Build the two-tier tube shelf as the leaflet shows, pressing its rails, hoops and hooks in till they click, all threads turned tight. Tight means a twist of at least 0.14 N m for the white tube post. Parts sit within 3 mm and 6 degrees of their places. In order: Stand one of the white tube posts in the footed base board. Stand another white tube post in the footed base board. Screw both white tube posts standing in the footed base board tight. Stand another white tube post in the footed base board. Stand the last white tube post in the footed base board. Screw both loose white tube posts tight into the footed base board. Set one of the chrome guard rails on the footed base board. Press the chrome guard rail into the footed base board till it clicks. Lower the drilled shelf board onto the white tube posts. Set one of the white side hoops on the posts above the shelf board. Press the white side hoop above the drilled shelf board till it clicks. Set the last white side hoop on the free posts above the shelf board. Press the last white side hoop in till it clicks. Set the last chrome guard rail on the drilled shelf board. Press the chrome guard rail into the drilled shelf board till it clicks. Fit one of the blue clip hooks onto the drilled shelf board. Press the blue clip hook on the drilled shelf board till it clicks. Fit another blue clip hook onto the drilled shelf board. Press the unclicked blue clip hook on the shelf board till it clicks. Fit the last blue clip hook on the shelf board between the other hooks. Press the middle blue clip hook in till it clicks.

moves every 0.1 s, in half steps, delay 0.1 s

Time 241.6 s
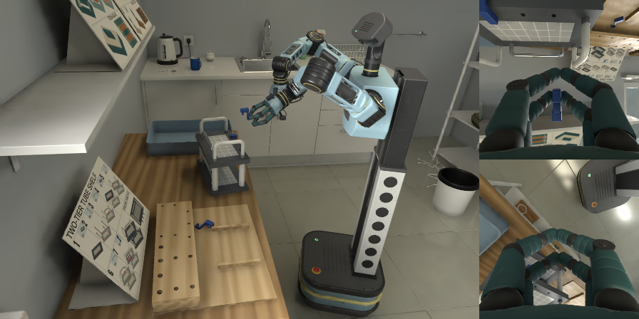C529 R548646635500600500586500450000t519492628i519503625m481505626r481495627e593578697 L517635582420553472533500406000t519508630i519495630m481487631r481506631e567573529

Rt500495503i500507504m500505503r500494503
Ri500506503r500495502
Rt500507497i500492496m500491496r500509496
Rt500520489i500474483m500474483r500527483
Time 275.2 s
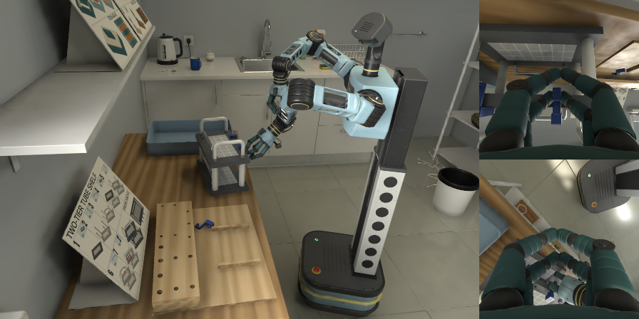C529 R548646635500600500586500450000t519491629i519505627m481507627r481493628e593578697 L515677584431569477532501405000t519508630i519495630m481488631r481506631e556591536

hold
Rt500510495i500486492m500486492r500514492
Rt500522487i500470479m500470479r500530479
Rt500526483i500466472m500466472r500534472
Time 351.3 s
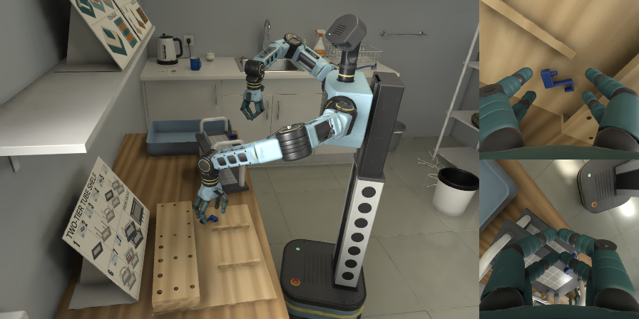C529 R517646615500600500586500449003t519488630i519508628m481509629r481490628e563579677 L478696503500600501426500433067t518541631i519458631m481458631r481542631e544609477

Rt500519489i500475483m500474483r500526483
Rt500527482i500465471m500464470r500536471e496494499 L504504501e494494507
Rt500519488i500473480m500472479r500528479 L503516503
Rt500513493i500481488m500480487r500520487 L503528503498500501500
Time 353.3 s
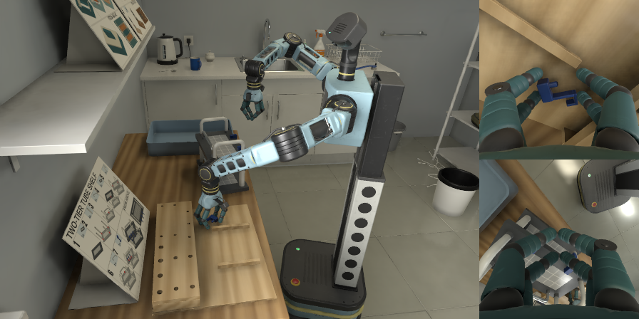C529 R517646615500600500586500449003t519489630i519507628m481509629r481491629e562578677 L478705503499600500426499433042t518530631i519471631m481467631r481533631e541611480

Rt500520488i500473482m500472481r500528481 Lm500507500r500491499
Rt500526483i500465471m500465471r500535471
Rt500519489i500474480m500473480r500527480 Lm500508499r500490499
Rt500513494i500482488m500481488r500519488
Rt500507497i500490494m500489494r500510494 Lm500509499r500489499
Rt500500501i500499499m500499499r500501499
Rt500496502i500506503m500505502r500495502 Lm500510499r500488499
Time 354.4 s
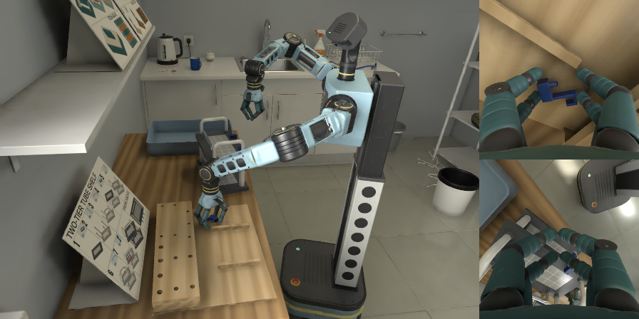C529 R517646615500600500586500449000t519492628i519504627m481506627r481494627e562578677 L478705503499600500426499433043t518530631i519471631m481468632r481533632e541611480

Rt500522486i500469475m500469474r500531474 Lm500512498
Rt500516491i500478484m500477483r500523484 Lm500513497r500485497
Rt500510495i500486491m500485490r500515491 Lr500485497
Rt500503499i500495497m500494497r500506497 Lm500514497r500484497
Rt500497502i500504502m500503502r500497502
Rt500495503i500506503m500505503r500494503 Lm500515497r500483496
Rt500496502
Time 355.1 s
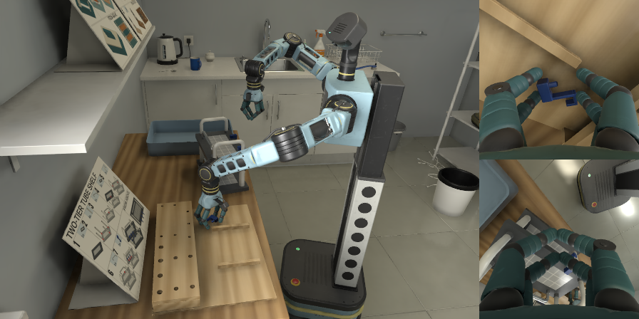C529 R517646615500600500586500449000t519491629i519505627m481507628r481493627e562578677 L478705503499600500426499433043t518530631i519471631m481468631r481532632e541611480

Rt500505498i500494497m500493497r500507497 Lm500516497
Rt500518490i500476485m500475484r500525485 Lr500482496
Rt500527482i500465471m500464470r500536471 Lm500517497
Rt500520487i500473479m500472478r500528478 Lm500517496
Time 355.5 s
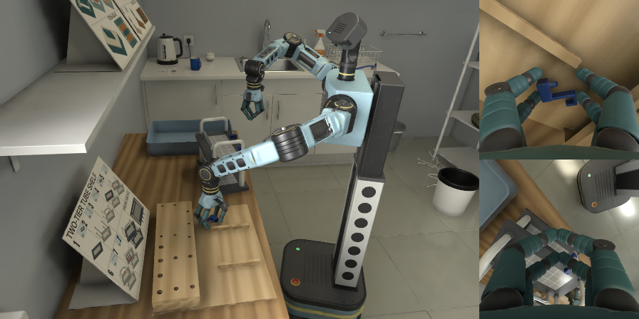C529 R517646615500600500586500449000t519493628i519503626m481505627r481495627e562578677 L478705503499600500426499433043t518530631i519471631m481468631r481532631e541611480

Rt500513492i500481487m500480486r500520486 Lm500518496r500481495
Rt500507497i500490494m500488493r500512493
Rt500501500i500499500m500497499r500502499 Lm500519496r500480495
Rt500495502i500506503m500505502r500495502
Ri500506503r500495502 Lm500520496r500480495
Ri500504502
Rt500509496i500488493m500487493r500513493 Lm500521495r500479495
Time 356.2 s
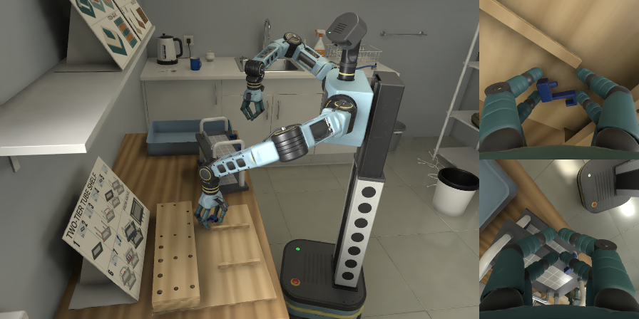C529 R517646615500600500586500449003t519488630i519508628m481509629r481491628e562578677 L478705503499600500426499433043t518530631i519471631m481468631r481532631e541611480

R500498500501498502500t500517492i500477486m500477486r500524486 L502496501
R485488496506480516500t500510495i500485492m500486492r500515492 L502476501r500478494
R465476491514458533500t500494501i500506501m500505501r500495501 L502448501m500522495
R440462486523430556500t500484503i500520504m500519504r500481504 L501408502
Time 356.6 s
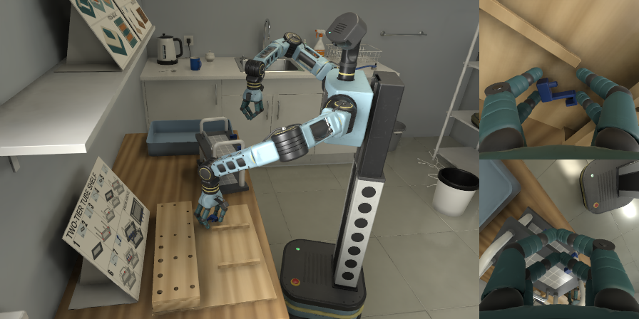C529 R515644615493600502590508457000t519491628i519504626m481506627r481494627e562576676 L478702503500600500426499433043t518530631i519471631m481468631r481531631e542610479

R424452482531410570500t500483503i500522504m500521504r500480504 L503374503m500523494r500478494
R412448481534398581500t500489502i500516504m500515503r500485503 L503350503r500477494
R408444480536394584500t500497501i500507502m500506501r500494501e520478509 L504336501m500524494e525454482
R406444481535392586500i500501501r500499501e523490525 L501330502
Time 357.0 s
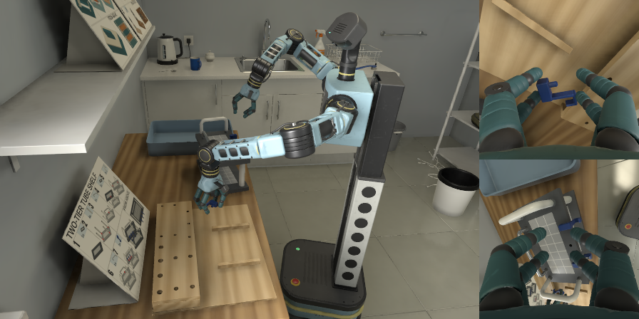C529 R500636612451587504587548511032t519476631i519523631m481524631r481476631e564572675 L478680503499600500426499433043t518530631i519471631m481468631r481531631e547604474

R408446482534394583500t500501500m500499500r500501500e521504537 L503328505501500498500m500525494r500476494
R421454486530408574500t500501500i500499500e518516540 L503332521504504499500r500476493
R439464490526426560500t500501500i500499500m500498500r500502500 L503342544511510499500m500526493
R462476494517452539500t500501500i500499500 L502376585519518499500r500475493
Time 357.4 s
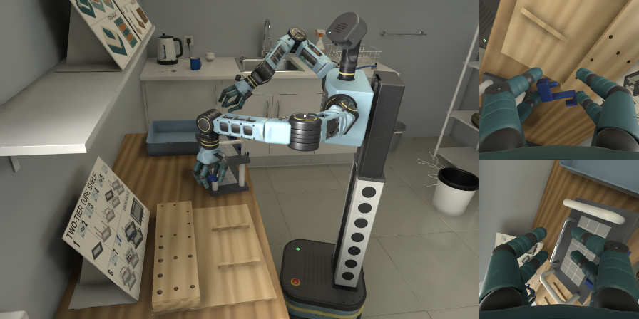C529 R485628608423561483542570558030t519477631i519523631m481523631r481477631e568573680 L478653505499600502425500434043t518530631i519471631m481468631r481531631e550597473

Rt500501500i500499500 L503414621530526497500
R496494501502490509500t500501500m500499500r500501500 L504450650535532499500m500527493
Ri500499500 L504470665540536498500m500527492r500474493e458488543
Rt500501500i500499500m500499500r500501500 L503482668541538500500e454492548
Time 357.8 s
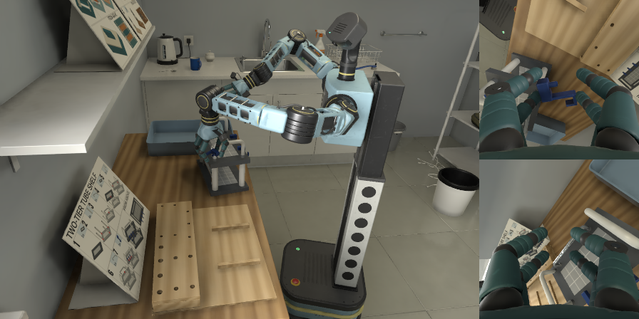C529 R482626608420555476529571565028t519478631i519522631m481522631r481478631e568575682 L479642527501598519416511448043t518530631i519471631m481468631r481531631e545594478

L505486671543538501500m500528492r500474492e451496553
L504488673545538501500r500473492
L502486672546536500500
L502486672544536499500m500529491
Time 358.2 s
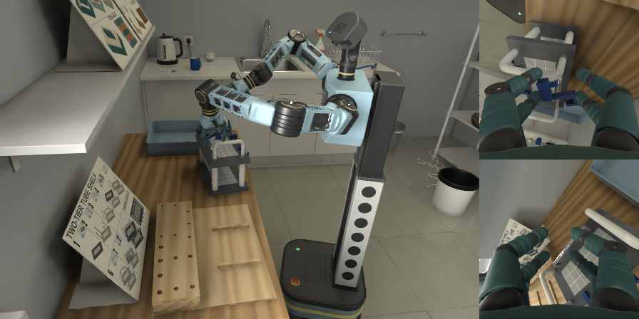C529 R483626608419554476529571564027t519479631i519521631m481522631r481479631e568575682 L479640555508591540407521470043t518530631i519471631m481468631r481531631e537593487

L503488670543536501500r500472492
L502490664541534500500m500530491
L503490654541532502500
L504492627533526500500
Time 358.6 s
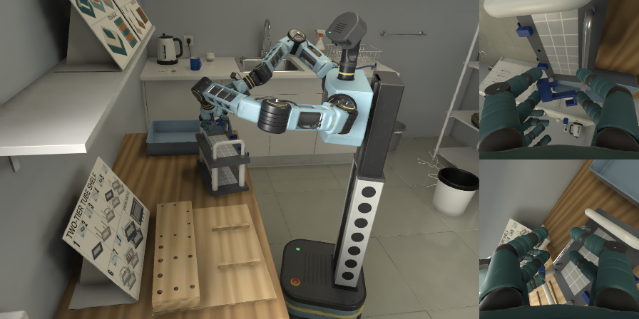C529 R483626608419554476529571564027t519479631i519521631m481521631r481479631e568575682 L479638578516582555404525492043t518530631i519471631m481468631r481531631e530596497

L504494596527520501500m500531490r500471491
L504496557
L503498528
Lr500470491
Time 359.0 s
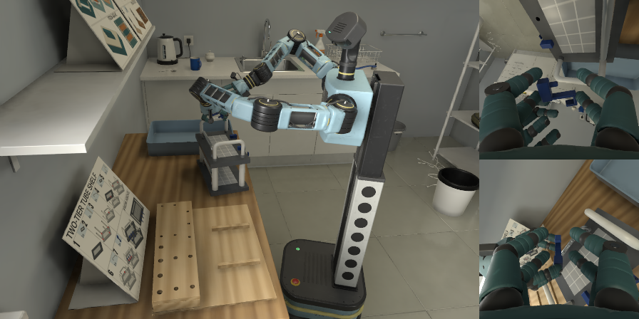C529 R483626608419554476529571564027t519479631i519521631m481521631r481479631e568575682 L479637594523574564403525506043t518530631i519471631m481468631r481531631e525600509

Lm500532490
Lm500532489
R502500501 Lr500469490
Lm500533489
hold
L502500499r500468490
